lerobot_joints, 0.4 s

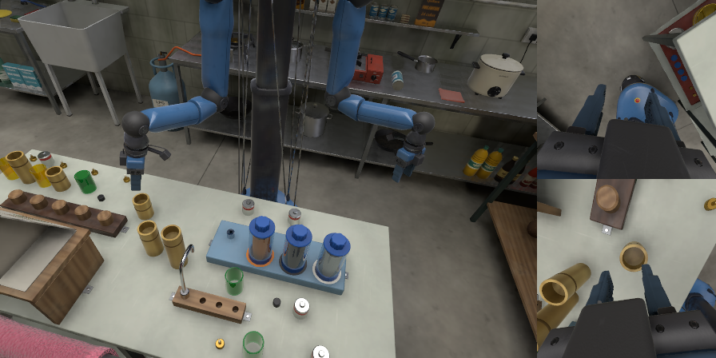R joints 43 -1 107 -6 -95 38, 347 -503 179, 7 -22 -97, -99 -13 -4, 42. L joints 43 -4 106 2 -98 -17, 341 451 151, 8 3 -100, 43 -90 0, 56. Torso joints 841. Base. Camera 1099 -192 925, -70 12 -70, 12 99 6
{"right_j1.pos": 43.5, "right_j2.pos": -0.7, "right_j3.pos": 107.4, "right_j4.pos": -6.4, "right_j5.pos": -95.2, "right_j6.pos": 38.1, "right_grip.pos": 45, "left_j1.pos": 43.1, "left_j2.pos": -3.6, "left_j3.pos": 106.1, "left_j4.pos": 1.8, "left_j5.pos": -97.8, "left_j6.pos": -17.4, "left_grip.pos": 59, "t1.pos": 840.5, "forward.pos": 0.0, "left.pos": 0.0, "turn_left.pos": 0.0}

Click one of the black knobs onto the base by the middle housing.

{"right_j1.pos": 57.4, "right_j2.pos": 3.4, "right_j3.pos": 96.4, "right_j4.pos": -3.6, "right_j5.pos": -84.3, "right_j6.pos": 14.0, "right_grip.pos": 45, "left_j1.pos": 43.1, "left_j2.pos": -3.6, "left_j3.pos": 106.1, "left_j4.pos": 1.7, "left_j5.pos": -97.8, "left_j6.pos": -17.4, "left_grip.pos": 59, "t1.pos": 840.5, "forward.pos": 0.0, "left.pos": 0.0, "turn_left.pos": 0.0}
